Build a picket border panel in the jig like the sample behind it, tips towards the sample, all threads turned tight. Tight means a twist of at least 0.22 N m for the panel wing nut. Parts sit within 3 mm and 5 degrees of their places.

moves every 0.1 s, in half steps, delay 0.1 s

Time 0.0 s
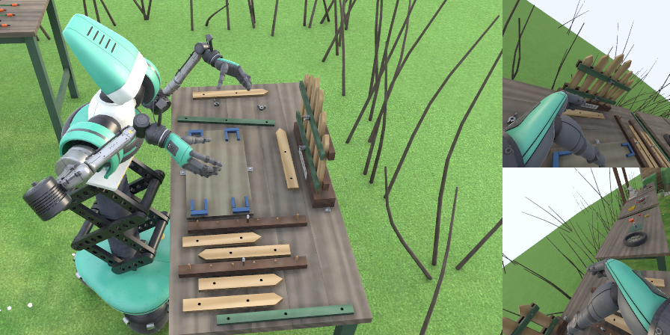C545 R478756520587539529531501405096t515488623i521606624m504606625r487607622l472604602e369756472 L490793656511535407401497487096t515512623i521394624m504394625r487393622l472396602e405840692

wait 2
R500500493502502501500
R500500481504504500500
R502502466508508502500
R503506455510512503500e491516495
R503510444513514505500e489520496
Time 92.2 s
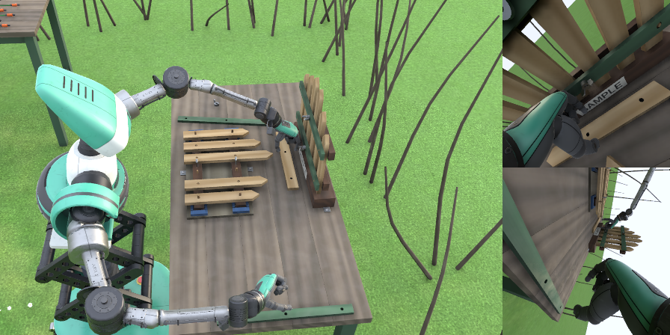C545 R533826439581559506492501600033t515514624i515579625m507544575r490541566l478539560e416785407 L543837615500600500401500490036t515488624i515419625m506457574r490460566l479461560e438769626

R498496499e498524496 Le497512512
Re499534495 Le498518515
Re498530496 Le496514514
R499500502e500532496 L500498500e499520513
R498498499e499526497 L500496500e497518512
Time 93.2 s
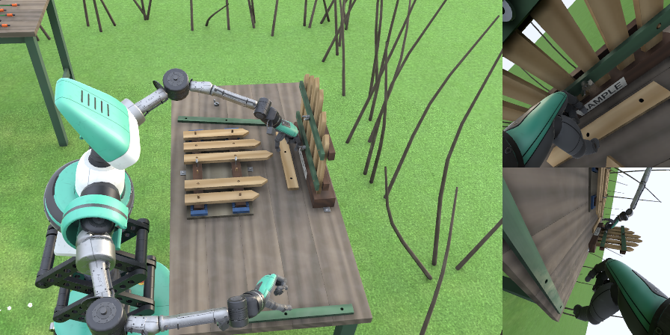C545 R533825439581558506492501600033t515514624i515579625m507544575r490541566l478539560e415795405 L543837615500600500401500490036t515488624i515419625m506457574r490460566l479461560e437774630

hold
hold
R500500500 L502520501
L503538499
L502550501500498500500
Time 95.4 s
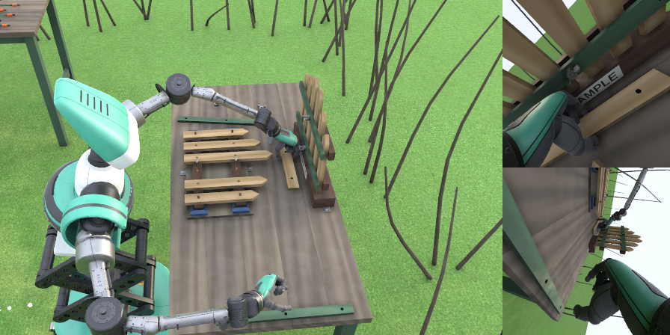C545 R533826439581558506492501600033t515514624i515579625m507544575r490541566l478539560e416795405 L544849615500600500401500489028t515484624i515426626m506457574r490460566l479461560e439778629

hold
Lt500494500i501507499l500500499
Lt501488499i502511498m500500497r500500497l500500498
Lt501484498i502515497l501500497
Lm500500497r500500497
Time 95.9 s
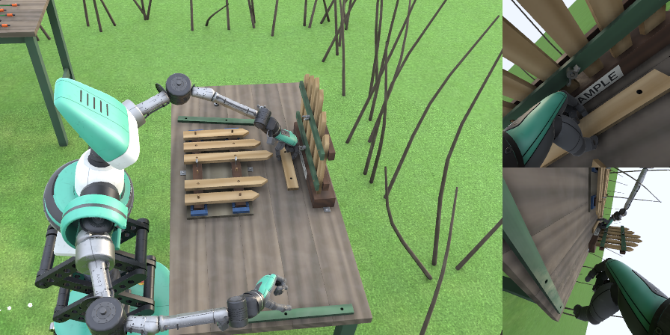C545 R533826439581558506492501600033t515514624i515579625m507544575r490541566l478539560e416795405 L544849615500600500401500489025t515483624i515430625m506457572r490460564l479461559e439778629

L500492500t501485497i502515496m500500497r500500497l501499497
L500472500m500500497r500500497
L500442500m500500497r500500497l500500498
L500414500m500500497r500500497l500500498
L488402497500506500500
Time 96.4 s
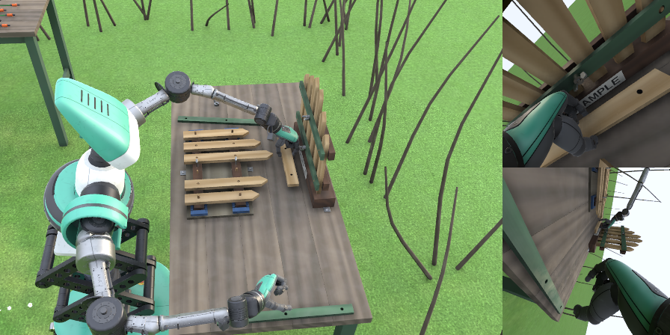C545 R533826439581558506492501600033t515514624i515579625m507544575r490541566l478539560e416795405 L544842615500600500401500489024t515482624i515431625m507457568r490460560l479461555e438776629

L471406490502516501500m500500497r500499498l500499498
L452430483500528500500
L439464478500536500500
L433488476500538500500m500499498r499499499l500499499
L431498475500540500500
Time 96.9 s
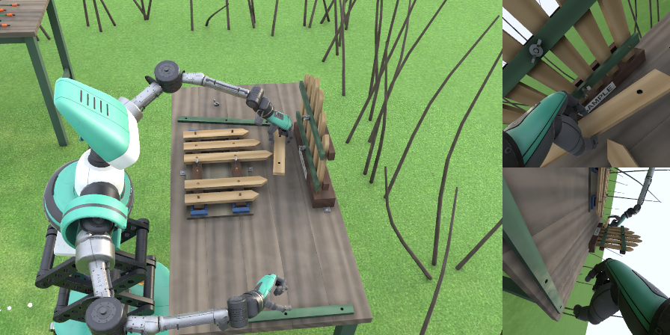C545 R533826439581558506492501600033t515514624i515579625m507544575r490541566l478539560e416795405 L534825611500600500400500508024t515482624i515431625m507457564r491459558l479460552e430770636

L431500475500540500500
L431500475499540502500m500499500r500499499l500499499e456524539
L431500475499540502500
L433502476499540502500
L435498476500542500500
